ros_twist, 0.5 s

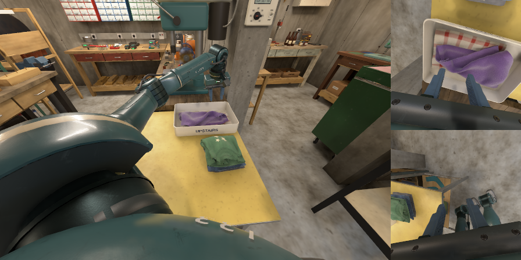R 341 -211 1018, 23 29 -93, -35 -87 -36, 42. L 607 420 1017, 20 7 -98, -76 64 -11, 43. Base. Head 45 41. Camera 89 59 1341, 54 53 -66, 70 -71 0

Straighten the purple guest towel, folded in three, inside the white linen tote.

right_twist: {linear: {x: 0.000, y: 0.000, z: 0.000}, angular: {x: 0.00, y: 0.00, z: 0.00}}
right_gripper: {position: 0.042}
left_twist: {linear: {x: -0.085, y: 0.070, z: 0.035}, angular: {x: -0.05, y: 0.19, z: -0.02}}
left_gripper: {position: 0.043}
cmd_vel: {linear: {x: 0.000, y: 0.000}, angular: {z: 0.000}}
head: {pan: 0.00, tilt: 0.00}
